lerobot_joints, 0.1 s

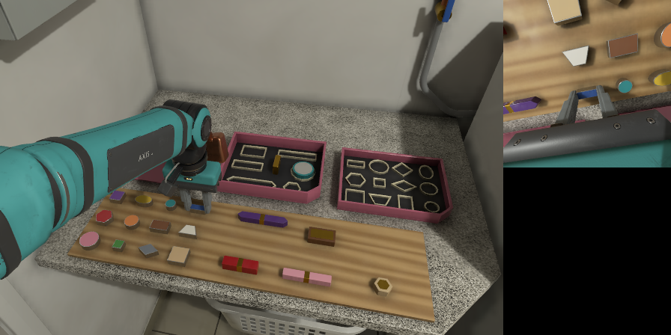R joints 10 -13 128 0 65 -5, 481 -75 28, 0 0 -100, 9 100 0, 35. Camera -86 -274 678, 73 10 -68, 11 -99 -2
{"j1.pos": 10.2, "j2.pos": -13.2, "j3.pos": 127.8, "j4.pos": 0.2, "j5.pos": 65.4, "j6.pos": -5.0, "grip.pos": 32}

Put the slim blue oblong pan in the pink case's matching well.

{"j1.pos": 10.2, "j2.pos": -13.7, "j3.pos": 126.9, "j4.pos": 0.2, "j5.pos": 66.8, "j6.pos": -5.0, "grip.pos": 25}
